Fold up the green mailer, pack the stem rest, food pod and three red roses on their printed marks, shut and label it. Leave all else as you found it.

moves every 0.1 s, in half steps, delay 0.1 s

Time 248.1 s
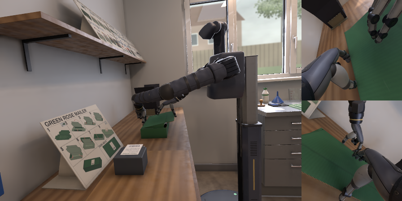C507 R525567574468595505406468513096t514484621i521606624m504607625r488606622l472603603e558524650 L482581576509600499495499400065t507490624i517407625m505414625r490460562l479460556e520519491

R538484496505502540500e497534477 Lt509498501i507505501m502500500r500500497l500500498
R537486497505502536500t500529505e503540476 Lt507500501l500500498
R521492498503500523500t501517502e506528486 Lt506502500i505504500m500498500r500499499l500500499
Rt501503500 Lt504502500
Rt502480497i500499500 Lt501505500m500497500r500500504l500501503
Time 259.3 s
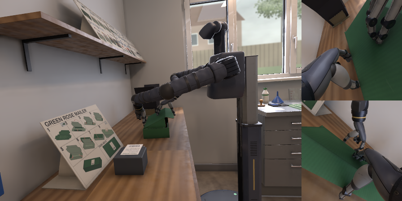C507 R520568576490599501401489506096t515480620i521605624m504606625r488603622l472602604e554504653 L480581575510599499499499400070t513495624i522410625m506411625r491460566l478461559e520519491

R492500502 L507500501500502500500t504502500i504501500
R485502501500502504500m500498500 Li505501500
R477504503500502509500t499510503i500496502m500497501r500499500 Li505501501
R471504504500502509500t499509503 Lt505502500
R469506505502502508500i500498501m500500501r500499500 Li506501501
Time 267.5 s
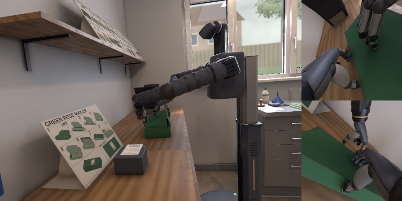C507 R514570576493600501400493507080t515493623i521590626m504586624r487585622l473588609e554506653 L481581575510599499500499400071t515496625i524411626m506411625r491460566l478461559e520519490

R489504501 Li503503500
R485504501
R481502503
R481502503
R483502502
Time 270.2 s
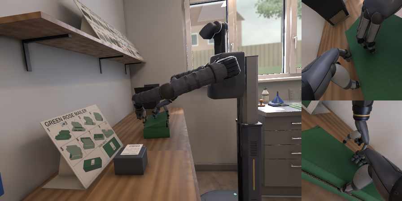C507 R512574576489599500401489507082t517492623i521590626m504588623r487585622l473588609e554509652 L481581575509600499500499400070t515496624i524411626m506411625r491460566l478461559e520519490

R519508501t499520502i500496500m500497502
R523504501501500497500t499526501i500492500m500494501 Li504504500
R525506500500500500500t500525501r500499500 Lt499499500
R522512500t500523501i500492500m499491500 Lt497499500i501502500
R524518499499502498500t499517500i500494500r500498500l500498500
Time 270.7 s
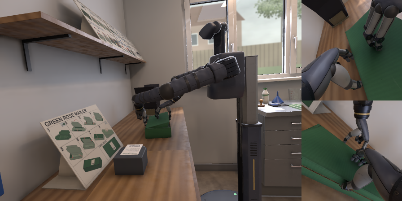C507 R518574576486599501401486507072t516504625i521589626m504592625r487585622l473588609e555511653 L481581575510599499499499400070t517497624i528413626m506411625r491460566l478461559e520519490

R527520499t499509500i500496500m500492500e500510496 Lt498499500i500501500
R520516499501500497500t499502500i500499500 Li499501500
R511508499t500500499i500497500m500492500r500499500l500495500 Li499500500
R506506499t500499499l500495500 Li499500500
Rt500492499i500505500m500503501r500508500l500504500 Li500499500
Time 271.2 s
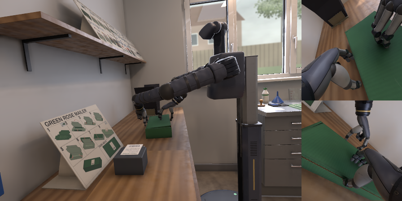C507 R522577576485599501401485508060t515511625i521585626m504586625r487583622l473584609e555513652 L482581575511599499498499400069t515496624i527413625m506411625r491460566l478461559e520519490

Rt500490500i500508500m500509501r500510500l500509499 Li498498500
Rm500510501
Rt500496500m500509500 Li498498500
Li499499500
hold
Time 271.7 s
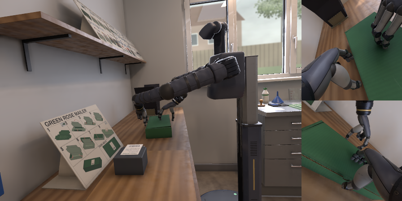C507 R522577576486599501401486508077t515501625i521592626m504595625r487593622l473591608e555513652 L482581575511599499498499400070t515496624i524411626m506411625r491460566l478461559e520519490

Rm500501500
R500508500m500499500
R500514500
R500518500m500498501
R503518501m500497501
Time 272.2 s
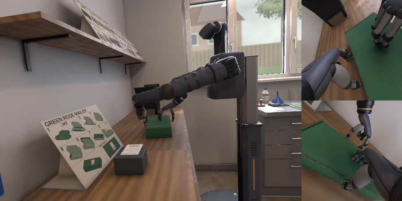C507 R522579576486599501401486508078t515501624i521592626m504596625r487593622l473591608e556514652 L482581575510599499498499400071t515496624i524411626m506411625r491460566l478461559e520519490

Rm500496501
hold
Rm500495501
Rm501494501
R501504502t500505500i500496500m500493501r500495500l500491501 L496498497
R501484502m500494501 L487492493500498500500
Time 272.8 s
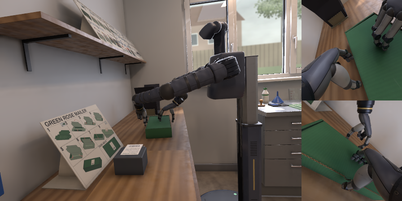C507 R522579576485599501401485508074t515503625i521591626m504594625r487590622l473586609e556515652 L481581575511599499498499400071t515496624i524411626m506411625r491460566l478461559e520519490

R494460505501496493500i500496500m500495500r500495500 L476480485
R474442520501484484500t500504500i500496500m500495500r500495500l500494500e516430535 L476456472
R465440532500478478500t500504500i500496500m500495500r500495500l500494500 L480438461501496502500t500494500i500505500m500506500
R468450533498480483500t500504500i500496500m500495500r500495500l500494500 L491446457504490507500t500488500i500511500m500512500
R476468528499484489500t500504500i500496500m500495500r500495500l500494500 L501462454506484511500t500488500i500511500m500512500
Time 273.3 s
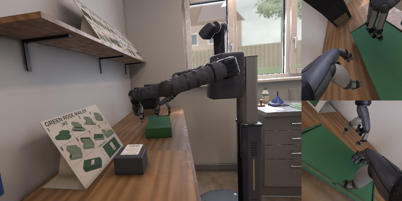C507 R516566582498600500400498494062t515509624i521585626m504586626r487583622l473577609e561500660 L476570567508600500503500400060t515491625i524416626m506416625r491460566l478461559e519514481

R485484524500490496500t500504500i500496500m500495500r500495500l500494500 L508478451507476514500t500489500i500512500m500511500
R490492519500494500500t500504500i500496500m500495500r500495500l500495500 L512486449509472518500t500497500i500505500m500505500e514478402
R491496518500496500500t500504500i500495500m500495500r500495500l500495500 L514490450510470519500t500498500i500505500m500504500
R494498519500496500500t500504500i500495500m500495500r500495500l500495500 L515490451510470519500t500497500
R495498521500494500500t500505500i500495500m500494500r500495500l500495500 L516490453509470518500t500498500
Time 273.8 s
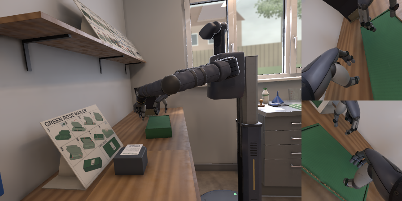C507 R513564587500600500401500487049t515514624i521578626m504578626r487576622l473569609e566497665 L479565554489599508528511405040t515481625i524427626m506427625r491460566l478461559e523508456

R492498520500494500500t500505500i500495500m500494500r500495500l500495500 L516490453508470519500t499500500
R492498520500494500500t500505500i500494500m500494500r500495500l500495500 L516490453508472519500t500499500
R492498520500496500500t500505500i500494500m500494500r500495500l500495500 L516492453509472518500
R491498518500496500500t500505500i500494500m500494500r500495500l500496500 L513490452510470519500t500498500
R492496520500494500500t500505500i500494500m500494500r500495500l500495500 L513490452508468520500
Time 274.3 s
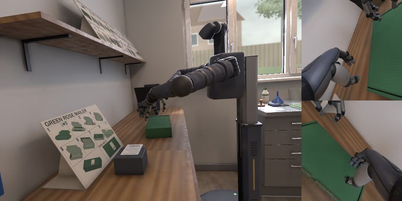C507 R510563593500600500402500482031t516522625i521569626m504568626r488567622l472561609e571496668 L483562539467594511552528419037t515479625i524428626m506428625r491460566l478461559e534513439

R494496519500494500500t500505500i500494500m500494500r500495500l500495500e514488509 L513490452508470520500
R494498519500496500500t499505500i500494500m500494500r500495500l500495500 L513490455508470520500
R492498520500496500500t499505500i500494500m500494500r500495500l500495500 L513492455508470520500
R491498518500494500500t500506500i500494500m500494500r500495500 L514492454508470520500
R491496518500494500500t500506500i500494500m500494500r500495500 L513492452508470519500
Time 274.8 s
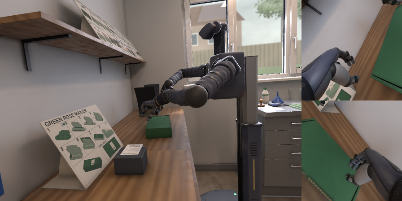C507 R508562598500600500403500476014t515530625i521559626m504559626r487560622l472553609e575494670 L486559526447585506565545439037t515479625i524428626m506428625r491460566l478461559e545523430

R492496520500494500500t500506500i500494500m500494500r500495500 L513492455508470519500
R492498520498494501500t500506500i500494500m500494500r500494500 L513490455508470520500
R493498517500496500500t500506500i500493500m500494500r500494500 L513492452508470520500
R496498513500498500500t500506499m500496499 L514496445508470520500
R498498505500498500500t500506499 L516502440508470520500e530512484
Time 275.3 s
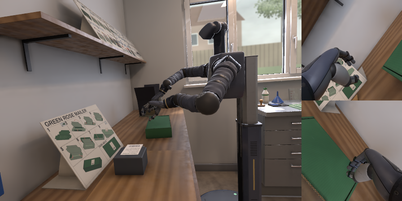C507 R507562603500600500404500473000t515539624i521551626m504550625r487552622l472553609e578493672 L490556512432573496569562464037t515479625i524428626m506428625r491460566l478461559e555530425

R500500500t500503499i500498499 L518504436508470520500
R500500500t501514495i499491496m500496498 L517506433508470519500
Rt503526488i498484493m500493497 L517506433508470519500
Rt502517493i499490496m500496498 L518506432508470520500
Rt501507498i498495498m500499500 L518508432508468520500
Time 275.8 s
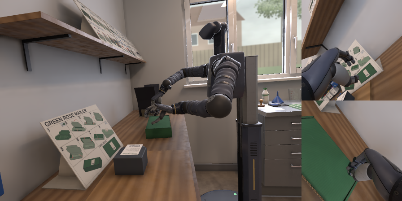C507 R507562603500600500404500472000t514546622i524549625m503548624r487551622l472553609e579493672 L494557494423561482564576487037t515479625i524428626m506428625r491460566l478461559e564532421

Rt501497501i497500500m501501501 L516508431508468519500
Rt501498500 L516508431508470519500e515502494
L517506433508470519500
Ri500498499m500500499 L515506434508470519500
L515508434508468519500
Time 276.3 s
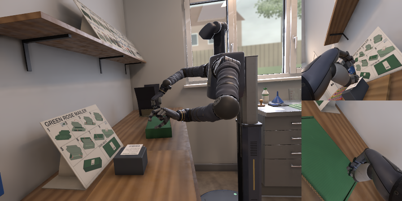C507 R507562603500600500404500472000t514542623i522551626m504549625r487551622l472553609e579493672 L499558472421548462547587512037t515479625i524428626m506428625r491460566l478461559e570534419

L513508434508470519500
Rt501500500 L505516441508474516500e524520503
L486538456505484509500e529530508
L471558470e515528512
L463564477
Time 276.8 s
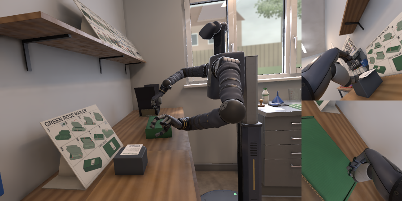C507 R507562603500600500404500472000t514542623i522551625m504549625r487551622l472553609e579493672 L497566460423542452536591522037t515479625i524428626m506428625r491460566l478461559e575539420

L467556481
L482530491
hold
hold
hold
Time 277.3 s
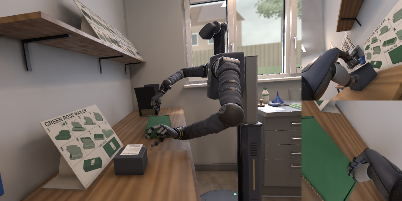C507 R507562603500600500404500472000t514542623i522551625m504549625r487551622l472553609e579493672 L493574457423542452536591522037t515479625i524428626m506428625r491460566l478461559e575542422

L500500500
hold
R498500501
L501500502
hold
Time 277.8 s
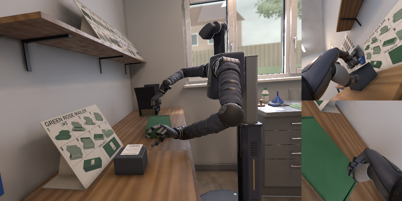C507 R506562603500600500404500472000t514542623i522551625m504549625r487551622l472553609e579493672 L493574458423542452536591522037t515479625i524428626m506428625r491460566l478461559e575542423

hold
L481502490
L464504478
L460504476
L466502477
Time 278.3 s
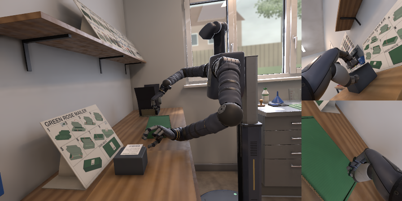C507 R506562603500600500404500472000t514542623i522551625m504549625r487551622l472553609e579493672 L487575454423542452536591522037t515479625i524428626m506428625r491460566l478461559e573541423

L469500480
L474500484
L484500490
hold
hold
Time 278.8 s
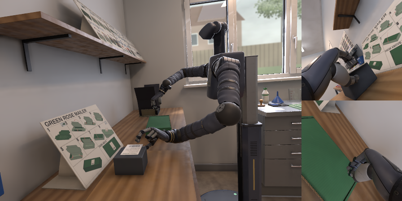C507 R506562603500600500404500472000t514542623i522551625m504549625r487551622l472553609e579493672 L481575450423542452536591522037t515479625i524428626m506428625r491460566l478461559e572541423

Lt500495500i500505500m500504500
Li500506500m500505500
Lt500495500i500506500m500505500
Lt500495500i500506500m500505500
Lt500495500i500506500m500505500
Lt500495500i500506500m500505500
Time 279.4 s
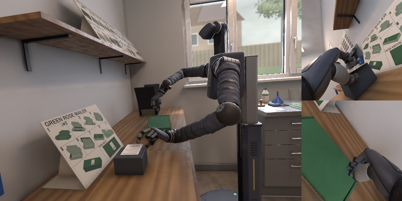C507 R506562603500600500404500472000t514542623i522551625m504549625r487551622l472553609e579493672 L481575450423542452536591522023t515472625i524436626m506434625r491460566l478461559e572540423

Lt500495500i500506500m500505500
Lt500495500i500506500m500505500
Lt500495500i500506500m500505500
Lt500495500i500507500m500505500
Lt499495500m500505500
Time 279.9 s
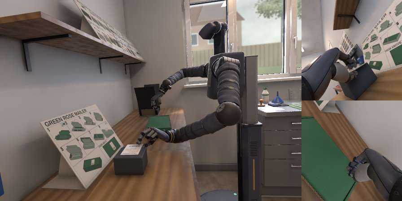C507 R506562603500600500404500472000t514542623i522551625m504549625r487551622l472553609e579493672 L481575450423542452536591522007t516465625i524445626m506442625r491460566l478461559e572540423

Lt499495500i499504499m500505500
Lt500494500m500505500
Lt501496498i499505498m500502498
Lt501491496i498507498m499504497r499499498l501499498
Lt502486494i498509497m499506496r500500497
